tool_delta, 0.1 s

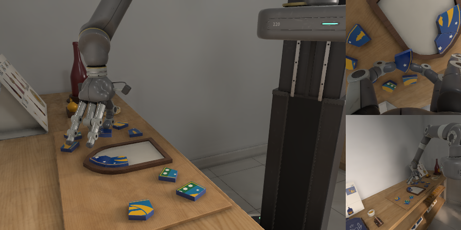R -228 322 826, -1 100 -3, -26 -3 -97, 32, tips 0 -30 158, 30 120 161, 0 26 160, -30 123 158. Camera 387, 0 31 95, 100 1 0

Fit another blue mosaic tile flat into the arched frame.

R509517500500499547486t500505499i500504496m500492497r500500500
